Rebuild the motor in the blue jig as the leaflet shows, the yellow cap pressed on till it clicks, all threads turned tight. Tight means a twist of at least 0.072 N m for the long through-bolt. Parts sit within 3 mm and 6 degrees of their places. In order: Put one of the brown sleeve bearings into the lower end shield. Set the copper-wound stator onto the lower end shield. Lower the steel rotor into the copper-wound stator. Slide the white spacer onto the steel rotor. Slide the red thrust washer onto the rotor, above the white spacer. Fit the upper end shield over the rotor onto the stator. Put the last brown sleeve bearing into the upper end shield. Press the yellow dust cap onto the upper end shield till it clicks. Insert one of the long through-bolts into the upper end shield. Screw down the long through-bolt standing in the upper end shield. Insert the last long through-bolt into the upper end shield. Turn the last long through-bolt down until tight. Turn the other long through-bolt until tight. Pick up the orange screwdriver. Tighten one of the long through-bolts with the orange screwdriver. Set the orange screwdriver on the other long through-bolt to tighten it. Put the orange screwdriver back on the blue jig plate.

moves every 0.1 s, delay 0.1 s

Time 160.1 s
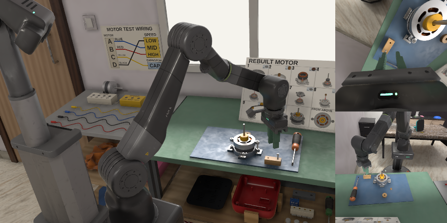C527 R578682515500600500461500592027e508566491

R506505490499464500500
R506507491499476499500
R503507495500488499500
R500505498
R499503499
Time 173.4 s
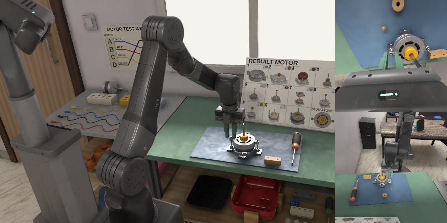C527 R541685542500600500589500454016e489561503

hold
R499499499500490500500
R499498500500471500500
R499497500500454500500
R500498500500445500500
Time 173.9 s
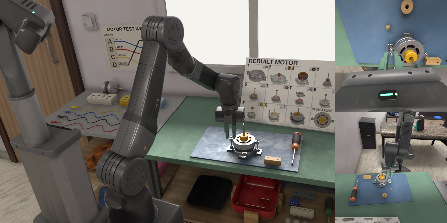C527 R541684542500600500600500490016e488561503

R500499499501441500500
R500499499501439500500
R499499499500439500500
R499500500500439500500
R499500500500439500500
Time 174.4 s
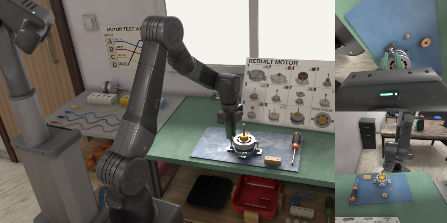C527 R541684542500600500563500578016e488560502

R499499499500439500500
R499499499500438499500
R499499499500438500500
R499499500500439500500
R500499500500439500500
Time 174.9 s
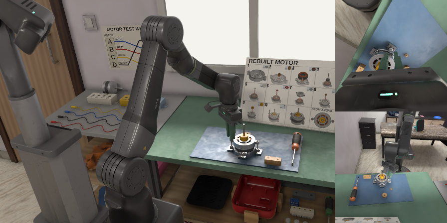C527 R541684542500600500447500585016e488561503

R500500499500439500500
R499500499500439500500
R499499499500439500500
R499499500500439499500
R500499500500439499500
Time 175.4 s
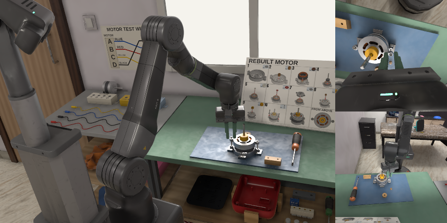C527 R541684542500600500401500489016e488561503

R499499499500439500500
R499499499500439500500
R499499499500439500500
R499500500500439500500
R500500500500439500500
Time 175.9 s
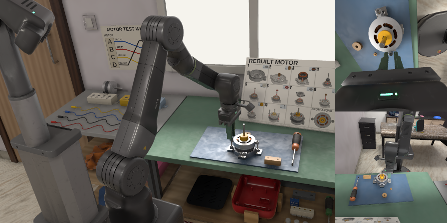C527 R541684542500600500467500406016e488561503

R500500500500441500500
R499500499500444500500
R499500499500452500500
R499500499501463500500
R499499500501476500484
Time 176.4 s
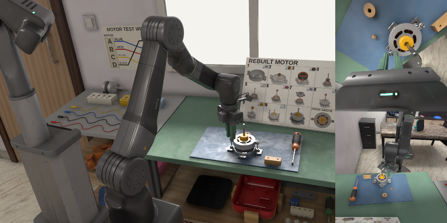C527 R541685542500600500555500417016e489561503

hold
hold
R500500499500500500500
hold
hold
